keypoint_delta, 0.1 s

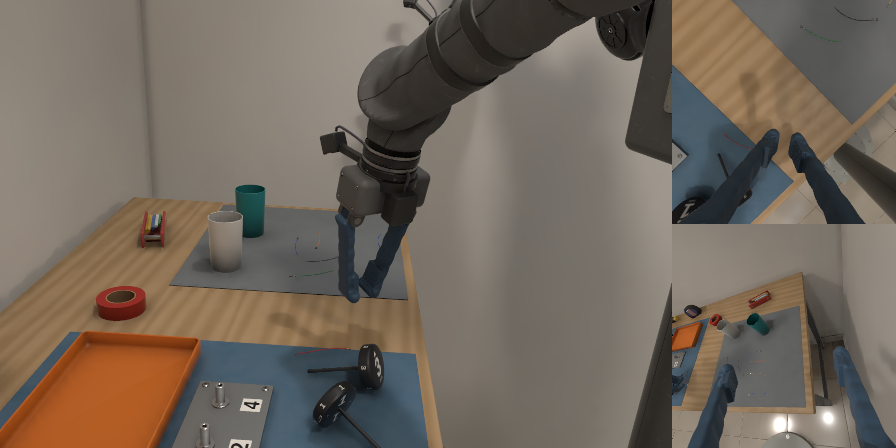R 99 166 1171, -70 67 -25, -8 28 96, 124. L 45 339 682, -13 98 16, 84 2 54, 14. Camera 403, 2 35 94, 100 -5 0

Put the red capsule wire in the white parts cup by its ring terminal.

R500500500 L466505472520504478514504491
